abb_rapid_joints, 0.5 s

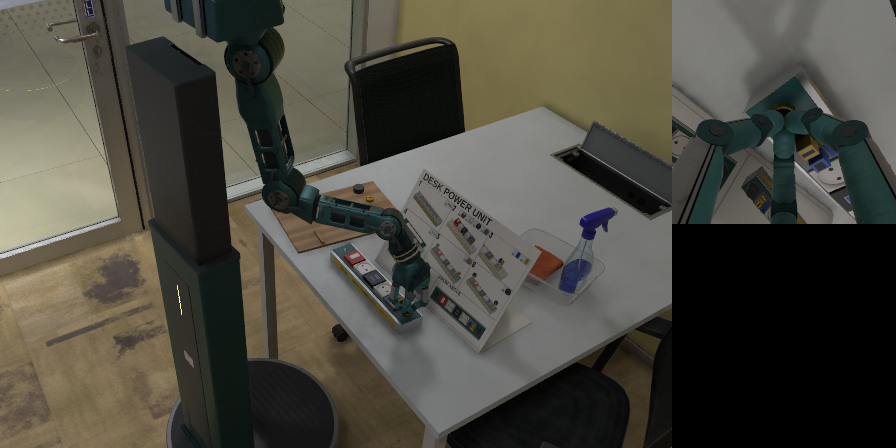R joints 52 3 82 -19 -49 -150, 290 -314 68, 1 -1 -100, -26 96 -1, 2, tips 0 -9 152, 8 5 152, -8 5 152. Torso joints 816. Base. Camera -669 -1160 1323, 51 60 -62, 78 -63 2
MoveAbsJ [52.2,3.4,82.3,-18.9,-49.2,-149.7], vmax, fine, tool0;
g_MoveTo 2.3;
Set_thumb [0.0,-9.3,152.2];
Set_index [8.2,4.7,152.0];
Set_middle [-8.3,4.8,152.1];
Set_torso [815.6];
Set_base [0.0,0.0,0.0];

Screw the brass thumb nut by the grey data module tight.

MoveAbsJ [45.6,14.3,65.4,-40.4,-80.4,-85.4], vmax, fine, tool0;
g_MoveTo 9.3;
Set_thumb [0.0,-11.7,153.0];
Set_index [10.6,5.7,153.3];
Set_middle [-12.3,6.8,154.2];
Set_torso [814.3];
